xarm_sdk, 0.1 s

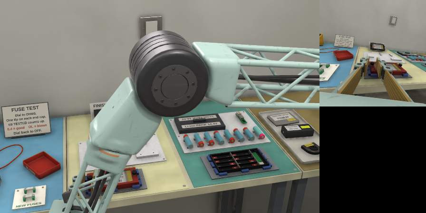R 340 -813 43, -84 -53 -13, -54 84 1, 29. Base. Camera 994 -158 768, -75 -47 -48, -53 85 -1
arm.set_servo_cartesian([339.6, -812.6, 43.1, 176.5, -82.4, -144.0])
arm.set_gripper_position(138)
base.move(0.0, 0.0, 0.0)

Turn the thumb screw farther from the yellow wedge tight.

arm.set_servo_cartesian([339.6, -812.6, 49.1, 179.1, -68.9, -147.0])
base.move(0.1, 0.0, 0.0)
